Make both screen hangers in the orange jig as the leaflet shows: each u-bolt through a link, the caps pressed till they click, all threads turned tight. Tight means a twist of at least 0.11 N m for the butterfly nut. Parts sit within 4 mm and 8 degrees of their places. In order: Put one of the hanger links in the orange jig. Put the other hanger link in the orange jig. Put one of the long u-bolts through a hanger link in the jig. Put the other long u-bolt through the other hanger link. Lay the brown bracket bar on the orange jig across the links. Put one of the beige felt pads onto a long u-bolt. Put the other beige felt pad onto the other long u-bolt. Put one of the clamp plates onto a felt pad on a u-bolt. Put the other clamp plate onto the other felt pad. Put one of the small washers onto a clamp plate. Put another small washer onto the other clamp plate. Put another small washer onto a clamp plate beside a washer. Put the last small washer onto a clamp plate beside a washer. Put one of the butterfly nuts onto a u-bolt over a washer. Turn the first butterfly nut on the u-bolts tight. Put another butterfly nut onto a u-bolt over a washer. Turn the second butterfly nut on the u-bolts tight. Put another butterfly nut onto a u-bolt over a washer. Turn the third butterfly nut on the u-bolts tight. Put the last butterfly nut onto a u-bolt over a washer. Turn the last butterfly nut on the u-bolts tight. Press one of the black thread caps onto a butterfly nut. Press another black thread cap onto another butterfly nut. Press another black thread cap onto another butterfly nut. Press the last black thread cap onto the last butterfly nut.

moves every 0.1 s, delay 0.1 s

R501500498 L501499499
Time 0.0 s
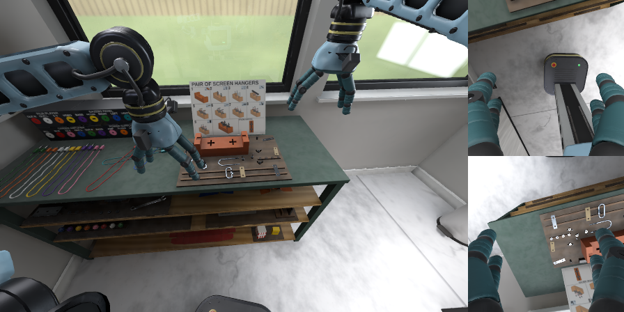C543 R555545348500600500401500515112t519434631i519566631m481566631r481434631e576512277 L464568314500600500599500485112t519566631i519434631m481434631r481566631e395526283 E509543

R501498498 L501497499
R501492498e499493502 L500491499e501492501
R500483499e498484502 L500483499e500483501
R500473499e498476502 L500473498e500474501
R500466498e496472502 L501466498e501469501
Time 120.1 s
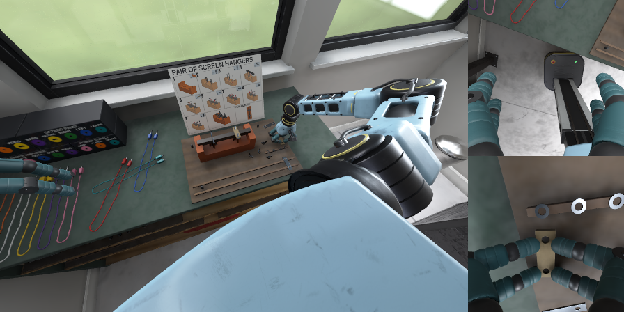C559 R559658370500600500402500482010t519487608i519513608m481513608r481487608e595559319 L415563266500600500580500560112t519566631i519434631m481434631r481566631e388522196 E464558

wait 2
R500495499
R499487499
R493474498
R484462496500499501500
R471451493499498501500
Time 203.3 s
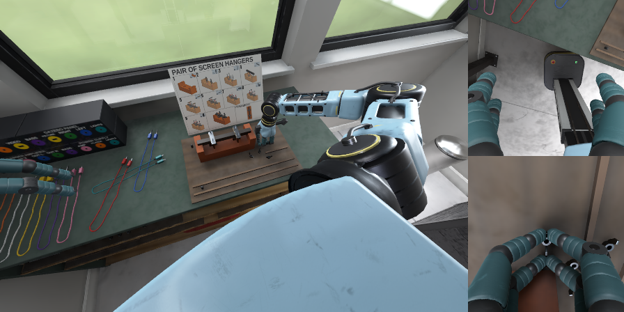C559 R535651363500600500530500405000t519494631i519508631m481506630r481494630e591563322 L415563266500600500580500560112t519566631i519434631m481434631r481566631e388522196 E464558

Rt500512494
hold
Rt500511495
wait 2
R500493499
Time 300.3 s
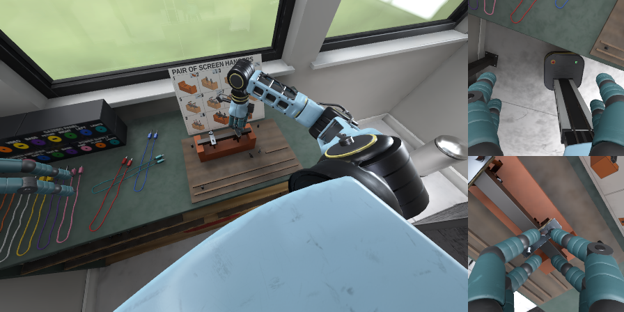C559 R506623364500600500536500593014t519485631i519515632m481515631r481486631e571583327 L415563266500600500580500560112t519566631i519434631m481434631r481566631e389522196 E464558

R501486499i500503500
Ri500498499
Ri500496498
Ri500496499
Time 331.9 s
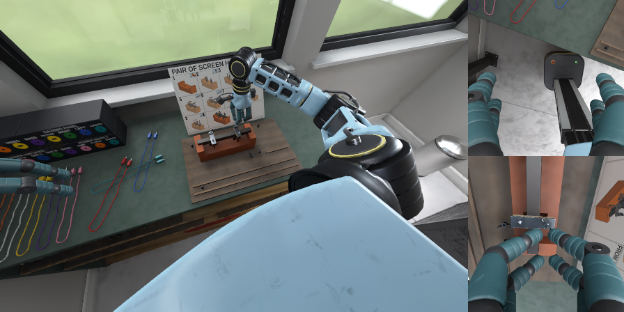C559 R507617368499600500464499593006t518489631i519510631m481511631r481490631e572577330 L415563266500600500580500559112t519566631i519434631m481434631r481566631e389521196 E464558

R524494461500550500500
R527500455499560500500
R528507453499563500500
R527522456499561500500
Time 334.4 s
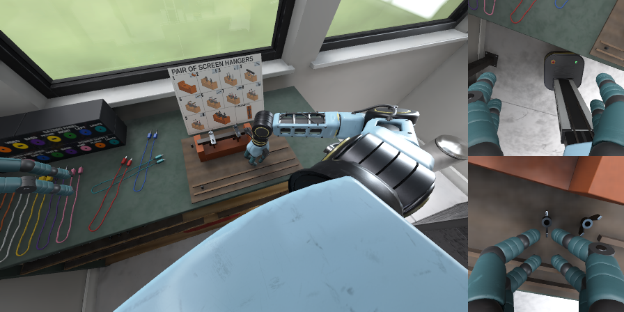C559 R525650339500600500584500554012t518486631i519514631m481514631r481486631e594573315 L415563266500600500580500560112t519566631i519434631m481434631r481566631e388521196 E464558

hold
hold
Rt500505500i500495500m500496500r500504500
R500499499
Rt500505500m500496500r500504500
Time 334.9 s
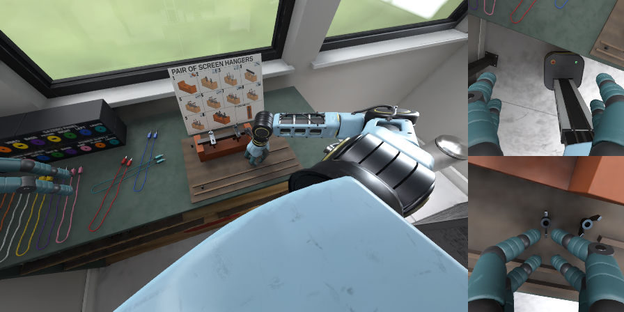C559 R525651339500600500584500554006t518489631i519511631m481512631r481488631e594573315 L415563266500600500580500560112t519566631i519434631m481434631r481566631e388521196 E464558

Rt500506500i500495500m500496500r500505500
Rt500505500i500495500m500496500
Rm500496500r500504500
Rt500500499i500500499m500496500r500504500
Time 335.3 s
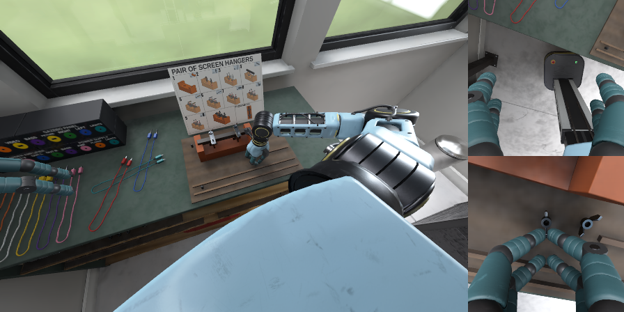C559 R525650339500600500584500554000t518493632i519509632m481508631r481493631e594573315 L415563266500600500580500560112t519566631i519434631m481434631r481566631e388521196 E464558

Rt500506497i500492496m500495497r500506497
Rt500511495i500485493m500488494r500512494
Rt500514493i500479490m500482490r500518490
Ri500480490m500483491
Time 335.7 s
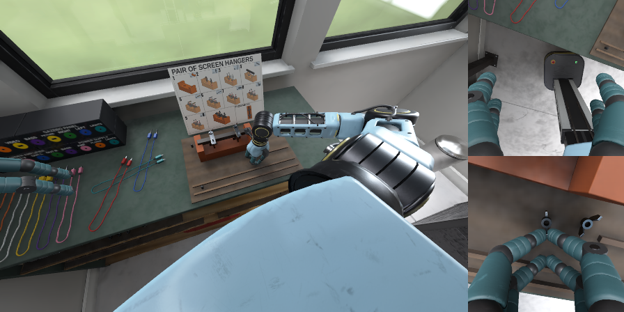C559 R525650339500600500584500554000t518495631i519508631m481506630r481495630e594573315 L415563266500600500580500560112t519566631i519434631m481434631r481566631e388521196 E464558

hold
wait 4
R500493499
R500486499500498501500
R497479499500488501500
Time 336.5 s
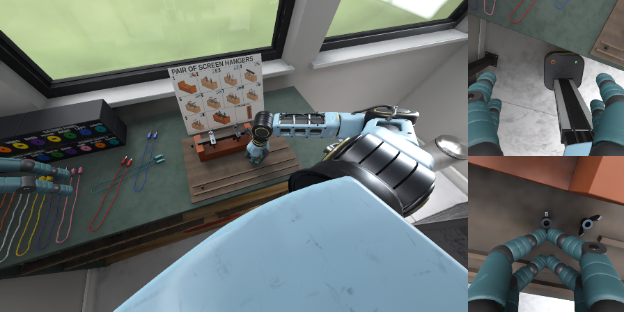C559 R525650339500600500584500554000t518495631i519508631m481506630r481495630e594573315 L415563266500600500580500560112t519566631i519434631m481434631r481566631e388521196 E464558

R493476499500475500500
R487478500500458500500
R483481500500445500500
R481484500500436500500
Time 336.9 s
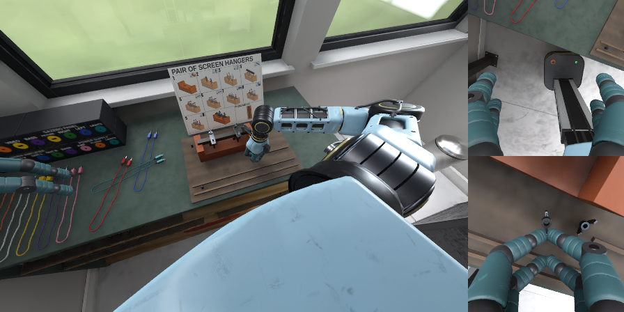C559 R522643339500600500566500575000t518495631i519508631m481506630r481495630e593571317 L415563266500600500580500560112t519566631i519434631m481434631r481566631e388521196 E464558

R480485500500432500500
R480485500500431500500
R480485500500430500500
R480485501500430500500
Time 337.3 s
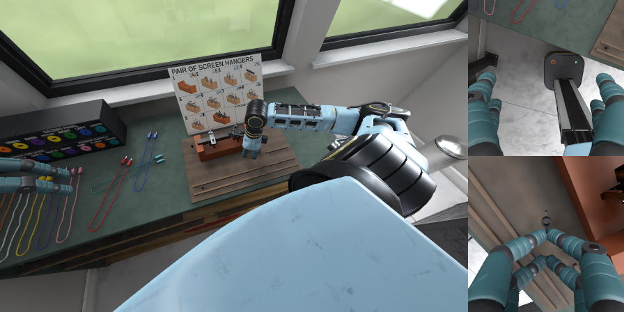C559 R516638339500600500500500600000t518495631i519508631m481506630r481495630e589575320 L415563266500600500580500559112t519566631i519434631m481434631r481566631e389521196 E464558

R479485501500430501500
R479485501500430501500
R479485500500430501500
R480486500501430500500
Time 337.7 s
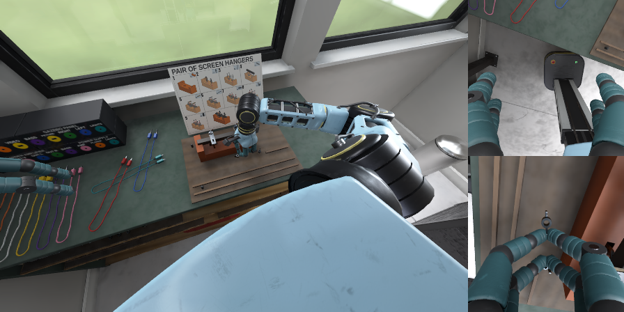C559 R510634340499600500432500573000t518495631i519508631m481506630r481495630e584578323 L415563266500600500580500559112t519566631i519434631m481434631r481566631e389521196 E464558

R480486500501430500500
R480485500501430500500
R479485500500430500500t500512494i500480489
R480485500500430500500
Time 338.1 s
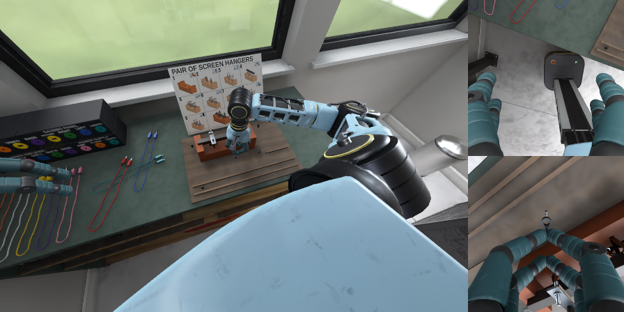C559 R503630340499600500400499507000t518495631i519508631m481506630r481495630e578579326 L415563266500600500580500559112t519566631i519434631m481434631r481566631e389521196 E464558

R479485500500430501500
R480485501500430501500
R480485501501430501500
R480485501501430501500
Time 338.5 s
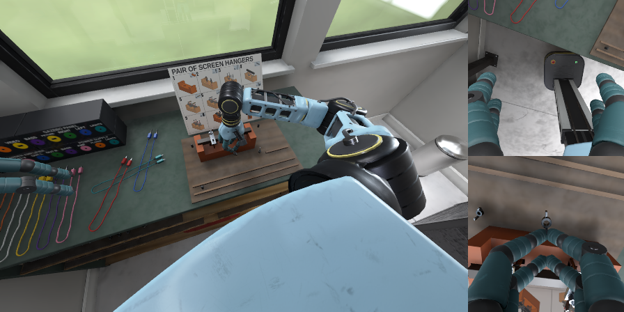C559 R497625340499600499422499437000t518495631i519508631m481506630r481495630e572579329 L415563266500600500580500559112t519566631i519434631m481434631r481566631e389521196 E464558

R480486500501430501500
R480486500501430500500
R480485500501430500500
R480485500501430500500
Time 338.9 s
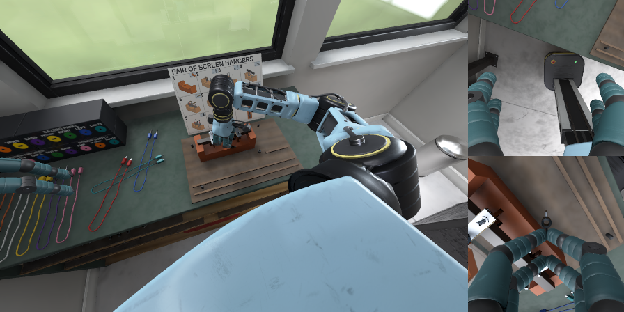C559 R490621341499600499486499401000t518495631i519508631m481506630r481495630e565578332 L415563266500600500580500559112t519566631i519434631m481434631r481566631e389521196 E464558

R480485500501430501500
R481486500501432501500
R482487500500436501500
R485489500500447501500
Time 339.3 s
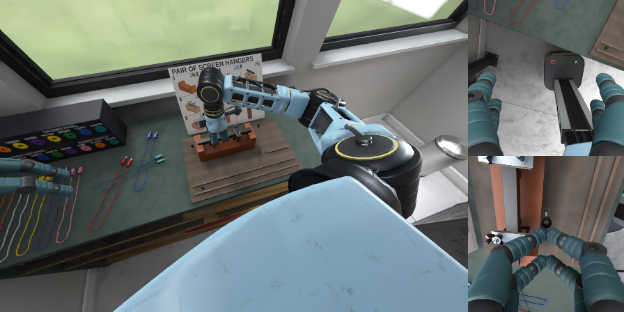C559 R484616341499600499556500417000t518495631i519508631m481506630r481495630e559576335 L415563266500600500580500559112t519566631i519434631m481434631r481566631e389521196 E464558

R488491500500460501500
R493494500501475501500
hold
hold
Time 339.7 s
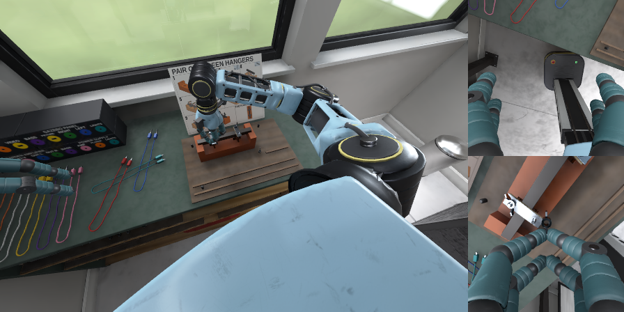C559 R480614341499600499585500448000t518495631i519508631m481506630r481495630e556574336 L415563266500600500580500559112t519566631i519434631m481434631r481566631e389521196 E464558

hold
R501499499500500500500
hold
R500500499
R496505499501500499500
R491511499502500498500
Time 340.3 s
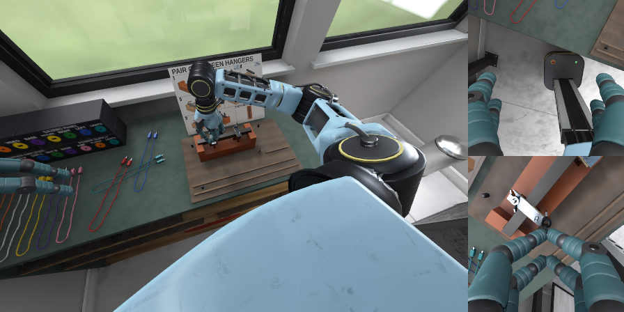C559 R480614341499600499587501450000t518495631i519508631m481506630r481495630e555574336 L415563266500600500580500560112t519566631i519434631m481434631r481566631e389521196 E464558

R487516499503500497500
R487518499503500497500
R490516499
R495513499t500511495i500479488
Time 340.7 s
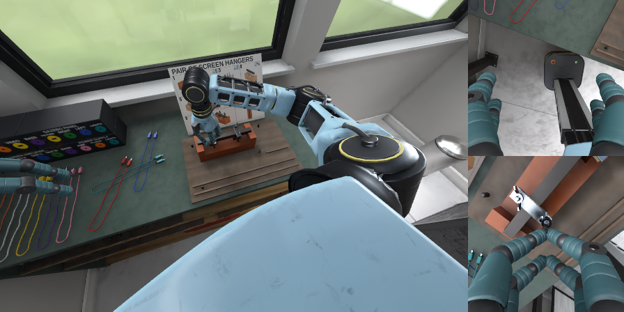C559 R477618341502600501587499450000t518495631i519508631m481506630r481495630e551576336 L415563266500600500580500560112t519566631i519434631m481434631r481566631e389521196 E464558

R498510499
R500508499
hold
hold
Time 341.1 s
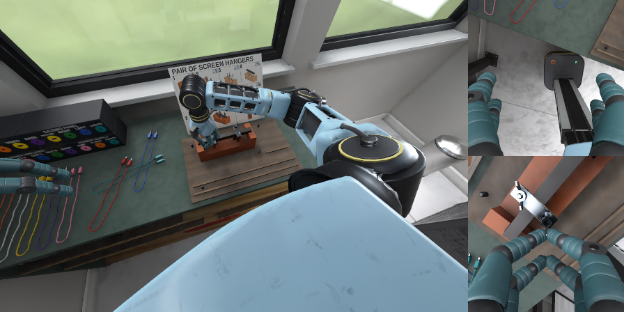C559 R475622341502600502587499450000t518494631i519507631m481506630r481495630e550577335 L415563266500600500580500559112t519566631i519434631m481434631r481566631e389521196 E464558

hold
R501500499
hold
hold
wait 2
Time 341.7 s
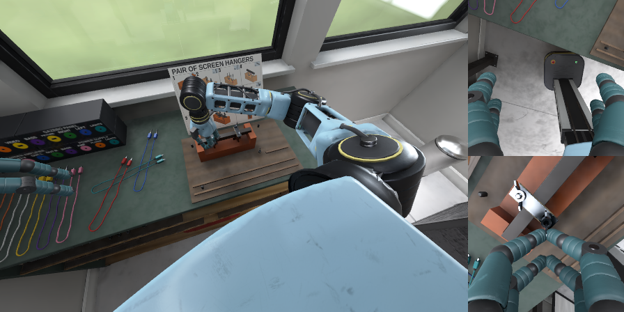C559 R476623341502600502587499450000t518494631i519507631m481506630r481495630e550577335 L415563266500600500580500560112t519566631i519434631m481434631r481566631e389521196 E464558

hold
R502499500
hold
hold
R501500499
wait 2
R500501499
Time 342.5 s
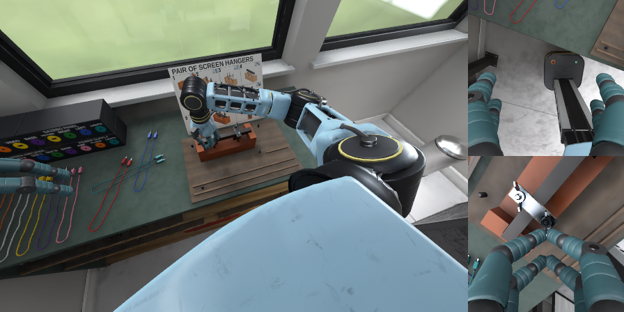C559 R476623341502600502587499450000t518494631i519507631m481506630r481495630e550577335 L415563266500600500580500560112t519566631i519434631m481434631r481566631e389521196 E464558

R500502499t500509496i500484492m500488494r500512494
R500503500t500503499i500494498m500496498r500504498
Rt500499500i500501500m500501500r500499500
R501502499t500497500i500503500m500503500r500497500
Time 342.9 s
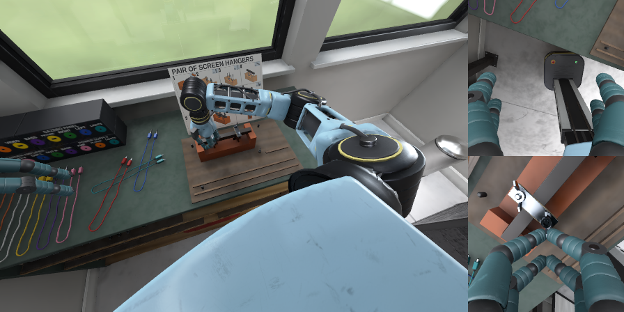C559 R476623341502600502587499450000t518493632i519508631m481507630r481494630e550578335 L415563266500600500580500560112t519566631i519434631m481434631r481566631e389521196 E464558

R501501499t500495500i500505500m500505500r500495500
Rt500491499i500508499m500506500r500493500
Ri500505500m500506501
Rt500496500r500495501
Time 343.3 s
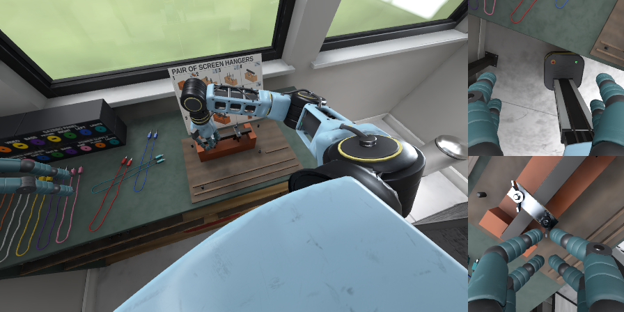C559 R476624341502600502587499450010t518487631i519513631m481511630r481489631e550578335 L415563266500600500580500560112t519566631i519434631m481434631r481566631e389521196 E464558

hold
hold
R506500508499501501500m500501500r500499500
R512500517498502502500
R518500525498510502500
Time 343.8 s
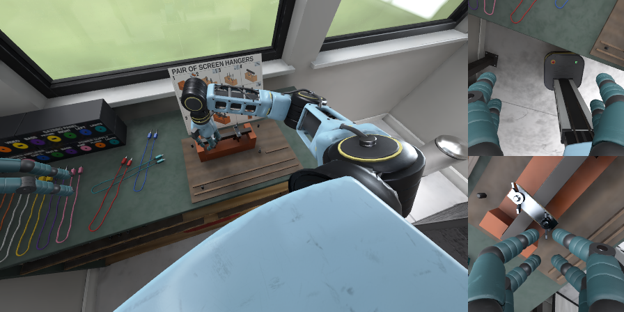C559 R477624343502600502586499450014t518485631i519515631m481515631r481485631e552577335 L415563266500600500580500560112t519566631i519434631m481434631r481566631e389521196 E464558

R522500527499521501500
R520499520499536501500
R517499511500550500500
R512499501500563500500
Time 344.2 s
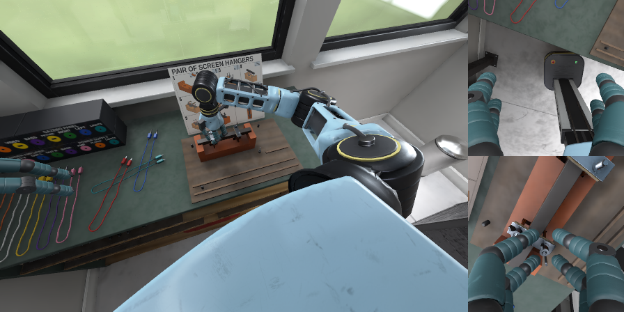C559 R482624350500600500572500431014t518485631i519515631m481515631r481485631e556577335 L415563266500600500580500560112t519566631i519434631m481434631r481566631e389521196 E464558

R508500494501571500500
R504499490501576500500
R502500488501578500500e500509495
R499500487500579500500e496510495
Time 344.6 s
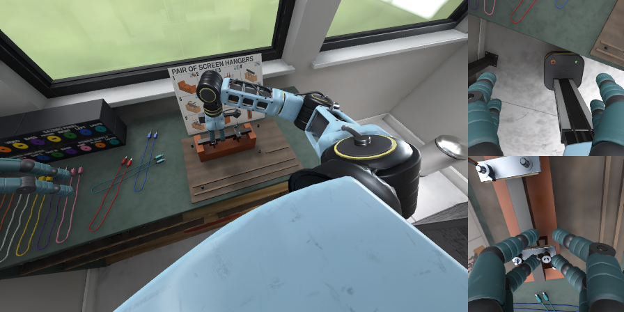C559 R484624348500600500495500400014t518485631i519515631m481515631r481485631e558580333 L415563266500600500580500560112t519566631i519434631m481434631r481566631e389521196 E464558

R496500487500579500500
R493500489500579500500
R492500491500579500500e489508498
R490500493500579500500e488506499
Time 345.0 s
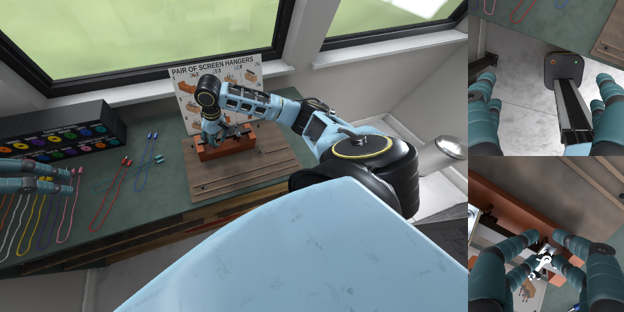C559 R482624345501600500422500437014t518485631i519515631m481515631r481485631e556583331 L415563266500600500580500560112t519566631i519434631m481434631r481566631e389522196 E464558

R489499495501580500500e489499502
R488499498501580500500e487501501
R488499500501580500500e487499502
R489500503500579501500e488500502
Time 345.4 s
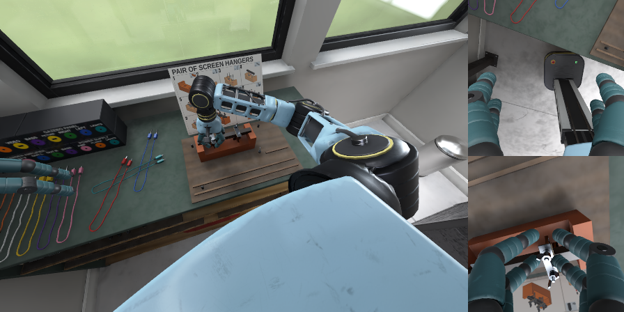C559 R479624344501600500401501517014t518485631i519515631m481515631r481485631e553584332 L415563266500600500580500560112t519566631i519434631m481434631r481566631e389522196 E464558

R490499505501579501500e488503500
R492500507501579501500m500499499e490500501
R494499508501576500500e491500500
R496498507500556500500e494499501
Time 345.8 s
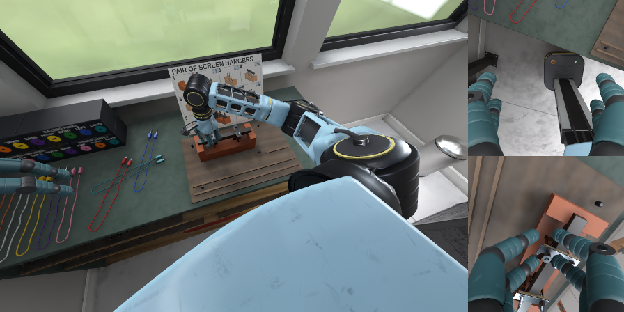C559 R476624346501600500447500585014t518485631i519515631m481515631r481485631e549584332 L415563266500600500580500559112t519566631i519434631m481434631r481566631e389521196 E464558

R499496503500529500500r500501500
R501494498500491501500
R504492493500459501500
R507492491500437500500
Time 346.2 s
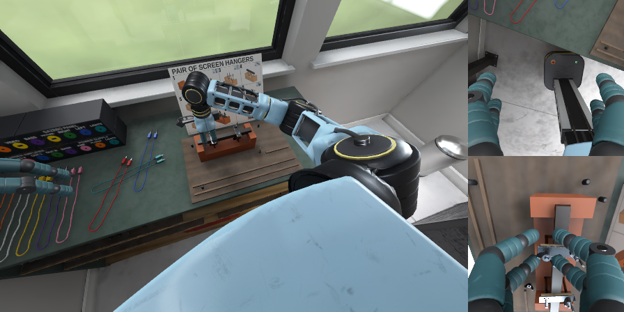C559 R476623346500600500456500590014t518485631i519515631m481515631r481485631e549583333 L415563266500600500580500560112t519566631i519434631m481434631r481566631e389521196 E464558

R509492491500426500500
R511493492500423500500m500500501
R512494494499422500500
R513496497499422499500
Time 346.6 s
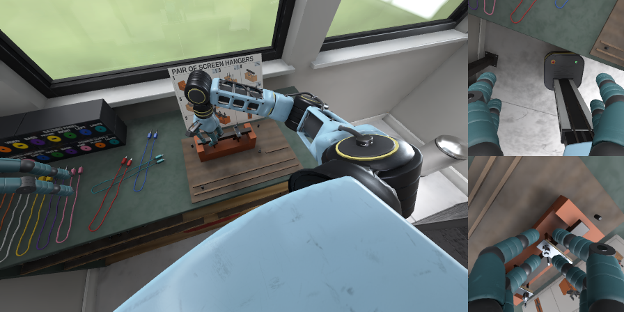C559 R478620344500600500405500531014t518485631i519515631m481515631r481485631e553579334 L415563266500600500580500560112t519566631i519434631m481434631r481566631e389521196 E464558

R513497500499421499500
R513498502499421499500
R512499504499421500500
R511499507499421500500e510486503
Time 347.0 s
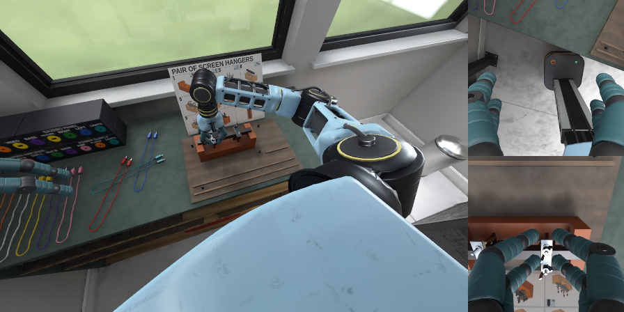C559 R482620344501600500409501459014t518485631i519515631m481515631r481485631e556576335 L415563266500600500580500560112t519566631i519434631m481434631r481566631e389521196 E464558

R509499509500421500500e508487503
R507500510500421500500e505488503
R504500511500422500500e502490503
R502500511500422500500
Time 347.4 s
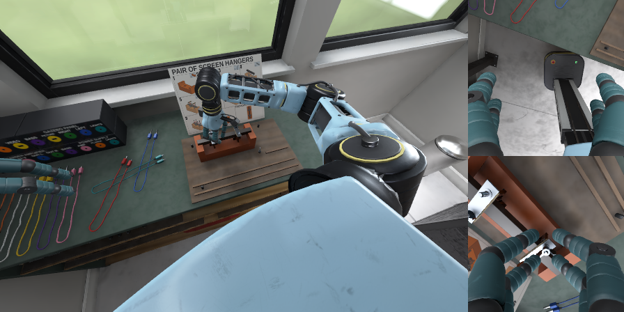C559 R484620348501600500480500402014t518485631i519515631m481515631r481485631e559572336 L415563266500600500580500560112t519566631i519434631m481434631r481566631e389522196 E464558

R499502511500421500500
R497508511500421500500
R495513510500425500500
R495512507500444500500
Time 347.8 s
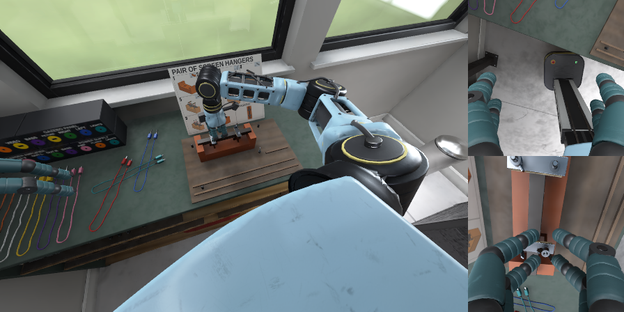C559 R483622351501600500559500419014t518485631i519515631m481515631r481485631e558570337 L415563266500600500580500560112t519566631i519434631m481434631r481566631e389522196 E464558

hold
hold
hold
hold
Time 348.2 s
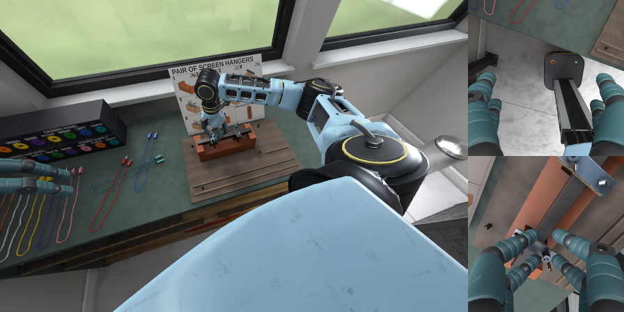C559 R483624352501600500579499439014t518485631i519515631m481515631r481485631e557571337 L415563266500600500580500560112t519566631i519434631m481434631r481566631e389522196 E464558

hold
R503500496500523500500
R505500492500546501500
R506499489500566501500
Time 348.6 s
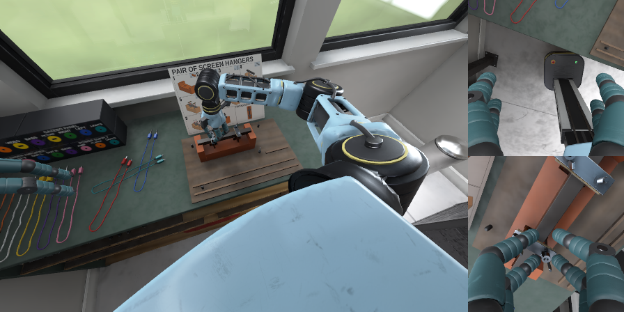C559 R483624351501600500568500427014t518485631i519515631m481515631r481485631e558571337 L415563266500600500580500560112t519566631i519434631m481434631r481566631e389522196 E464558

R506499488500574500500
R504499487500577500500e503505498
R501500487500578500500
R498500487500579500500r500499500
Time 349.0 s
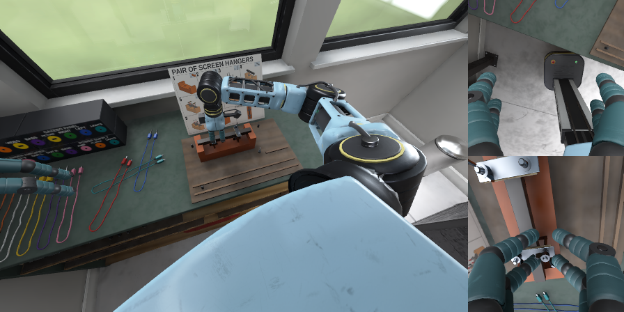C559 R484624348500600500495500400014t518485631i519515631m481515632r481485631e560573336 L415563266500600500580500560112t519566631i519434631m481434631r481566631e389521196 E464558

R496500488500579500500
R493499489500579500500m500500499
R492500491500579500500
R490500493500579500500r500501499
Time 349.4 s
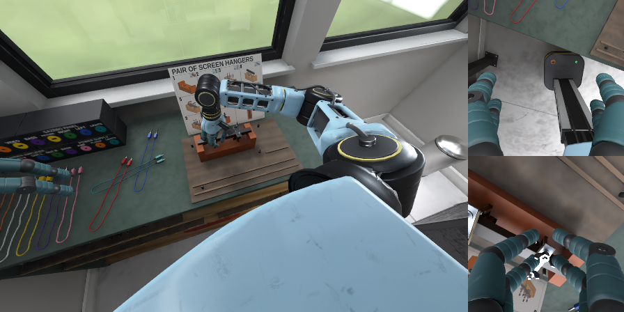C559 R482624345500600500422500438014t518485631i519515631m481515631r481484631e558576335 L415563266500600500580500560112t519566631i519434631m481434631r481566631e389521196 E464558

R489500495500579500500
R489499497500579500500
R488499500500579501500m500499500
R489499503501579500500e486510496
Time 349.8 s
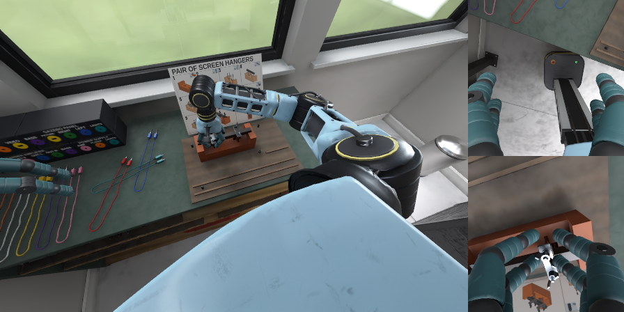C559 R479624344501600500401501517014t518485631i519515631m481516631r481485631e554580334 L415563266500600500580500559112t519566631i519434631m481434631r481566631e389521196 E464558

R490499505501579501500e486509496
R492499507501579500500m500498500r500501500e487509496
R493499508500575501500
R496498506500555500500
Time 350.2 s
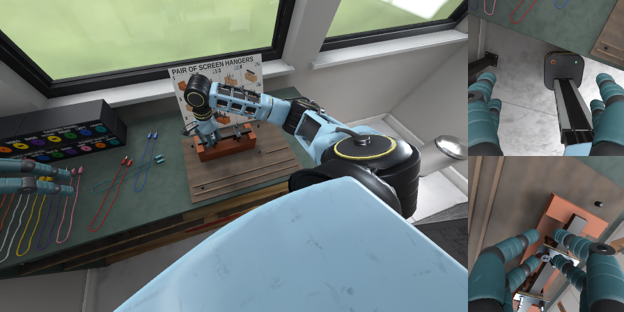C559 R476624346500600500447500585014t518485631i519515631m481516631r481485631e550583332 L415563266500600500580500560112t519566631i519434631m481434631r481566631e389521196 E464558

R499497503500528500500
R502495497501489500500m500498499r500501500
R504493493501456500500
R507492491500433500500
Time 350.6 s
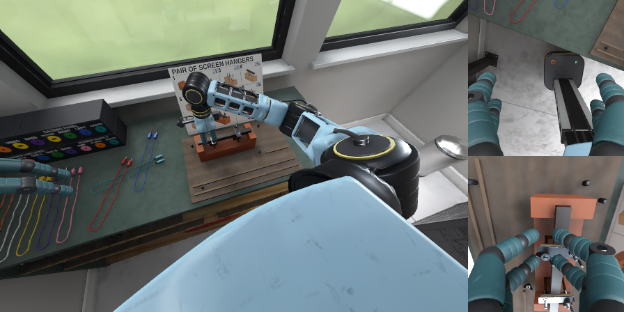C559 R476623346500600500454500589014t518485631i519515631m481515631r481485631e549583332 L415563266500600500580500559112t519566631i519434631m481434631r481566631e389521196 E464558

R510492491500422500500m500499500
R512493493499418500500m500501500
R513494495499417500500
R514495498499417500500
